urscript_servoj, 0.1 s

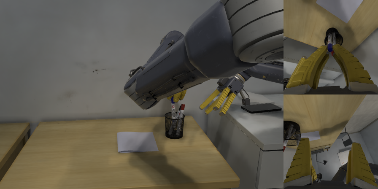R joints 49 33 -58 97 115 -79 -2, 555 -33 910, -10 73 -68, -93 18 32, 110. L joints 60 8 -48 70 92 -124 18, 713 35 923, 9 -12 -99, 93 35 5, 11. Camera -273 536 1275, 90 -32 -29, -34 -94 0
servoj([0.8529, 0.5727, -1.0080, 1.6921, 1.9986, -1.3854, -0.0333]) # right
rq_move(0) # right
servoj([1.0389, 0.1374, -0.8414, 1.2261, 1.5987, -2.1712, 0.3062]) # left
rq_move(229) # left

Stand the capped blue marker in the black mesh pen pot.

servoj([0.9939, 0.1312, -0.8370, 1.2052, 1.5040, -2.0793, 0.2271]) # left
rq_move(254) # left
